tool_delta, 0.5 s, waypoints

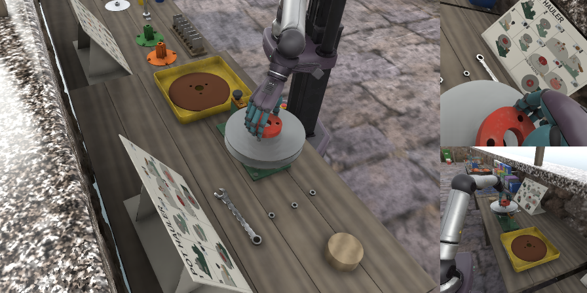R 145 728 773, 0 100 0, -59 0 -81, 91, tips 15 -8 124, 21 97 125, 4 99 125, -12 95 122, -28 92 108. Base. Camera 1674, 1 73 68, 100 -1 0

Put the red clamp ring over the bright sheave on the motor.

R500497510503499500485t499539502i499480501m501485500r500497500l500500500
